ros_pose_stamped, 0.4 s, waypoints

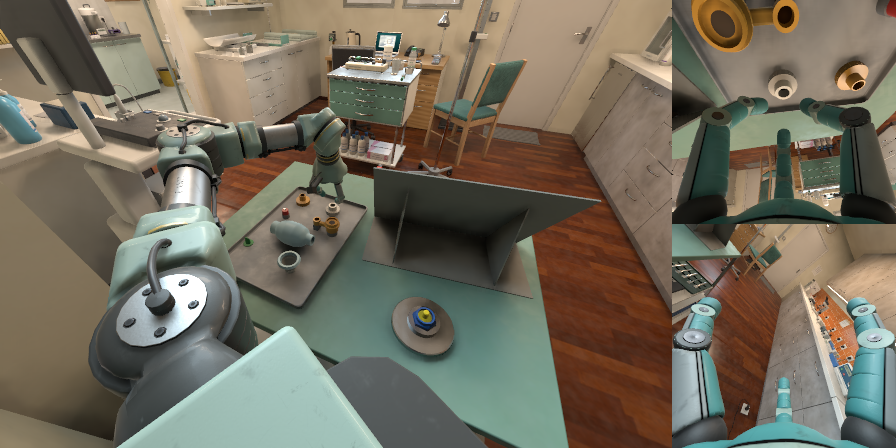R 295 -500 235, 90 43 -7, 42 -83 37, 142, tips 0 -82 147, 71 41 147, -71 41 147. L 486 569 90, 24 19 -95, -75 66 -5, 42, tips 0 29 147, 25 -15 147, -25 -15 147. Base. Head 50 42. Camera 77 64 547, 48 57 -67, 77 -64 0
right_pose: {position: {x: 0.2948, y: -0.4998, z: 0.2349}, orientation: {x: -0.671, y: -0.293, z: -0.681, w: 0.021}}
right_gripper: {position: 0.1421}
right_thumb: {thumb_x: 0.0000, thumb_y: -0.0818, thumb_z: 0.1467}
right_index: {index_x: 0.0707, index_y: 0.0408, index_z: 0.1467}
right_middle: {middle_x: -0.0707, middle_y: 0.0408, middle_z: 0.1467}
left_pose: {position: {x: 0.4861, y: 0.5686, z: 0.0900}, orientation: {x: -0.410, y: 0.898, z: 0.039, w: 0.152}}
left_gripper: {position: 0.0420}
left_thumb: {thumb_x: 0.0000, thumb_y: 0.0289, thumb_z: 0.1465}
left_index: {index_x: 0.0253, index_y: -0.0147, index_z: 0.1467}
left_middle: {middle_x: -0.0249, middle_y: -0.0146, middle_z: 0.1467}
base: {forward: 0.0000, left: 0.0000, turn_left: 0.000}
head: {pan: 0.872, tilt: 0.734}

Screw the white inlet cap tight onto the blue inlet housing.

right_pose: {position: {x: 0.2952, y: -0.4997, z: 0.2348}, orientation: {x: -0.671, y: -0.293, z: -0.681, w: 0.022}}
left_pose: {position: {x: 0.4949, y: 0.5768, z: 0.0367}, orientation: {x: -0.418, y: 0.908, z: 0.001, w: 0.001}}
left_gripper: {position: 0.0418}
left_thumb: {thumb_x: 0.0000, thumb_y: 0.0270, thumb_z: 0.1465}
left_index: {index_x: 0.0233, index_y: -0.0138, index_z: 0.1467}
left_middle: {middle_x: -0.0229, middle_y: -0.0136, middle_z: 0.1467}
head: {pan: 0.870, tilt: 0.734}
